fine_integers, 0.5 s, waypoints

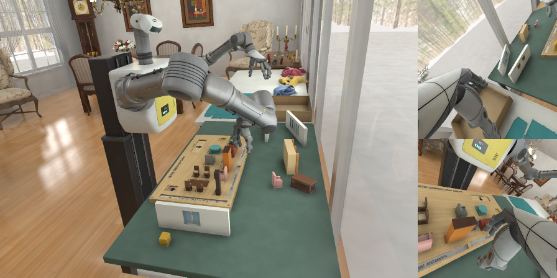R 483 -128 98, 0 1 -100, -63 78 1, 58, tips 13 14 134, 26 88 136, 7 88 135, -11 44 71. L 474 541 235, 0 0 -100, -87 50 0, 104, tips 9 10 133, 25 -112 135, 7 -113 135, -11 -113 131. Base. Camera 645 -1125 596, -26 87 -41, 96 25 -8
48268,-12769,9840,10473,-29613,-131,5813,1252,1353,13382,2612,8799,13562,662,8773,13539,-1067,4351,7141,47353,54064,23547,-15759,27167,11,10370,876,996,13308,2489,-11244,13485,650,-11257,13531,-1134,-11320,13130,0,0,0

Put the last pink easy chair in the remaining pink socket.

62439,-23219,7529,5030,-31014,36,5824,1277,1312,13393,2611,8838,13560,658,8780,13537,-1066,4351,7151,47348,54058,23548,-15759,27170,24,10370,877,990,13310,2492,-11247,13484,653,-11254,13532,-1135,-11319,13130,5,9,2
